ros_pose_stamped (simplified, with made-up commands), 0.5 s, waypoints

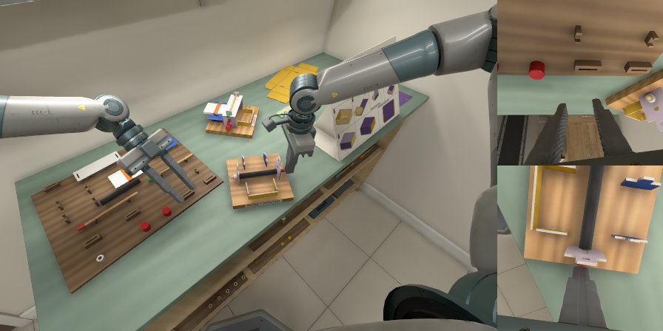R 533 -251 43, 0 0 -100, 100 -8 0, 0. L 501 64 74, -50 -49 -72, 70 -71 0, 38. Base. Camera 132 -19 577, 63 -16 -76, -24 -97 0
right_pose: {position: {x: 0.5331, y: -0.2511, z: 0.0429}, orientation: {x: -0.734, y: -0.679, z: 0.000, w: 0.002}}
right_gripper: {position: 0.0000}
left_pose: {position: {x: 0.5006, y: 0.0639, z: 0.0740}, orientation: {x: 0.857, y: 0.352, z: -0.349, w: 0.143}}
left_gripper: {position: 0.0381}
base: {forward: 0.0000, left: 0.0000, turn_left: 0.000}

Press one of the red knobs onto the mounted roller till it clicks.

left_pose: {position: {x: 0.4561, y: 0.1783, z: 0.0685}, orientation: {x: 0.923, y: 0.016, z: -0.383, w: 0.006}}
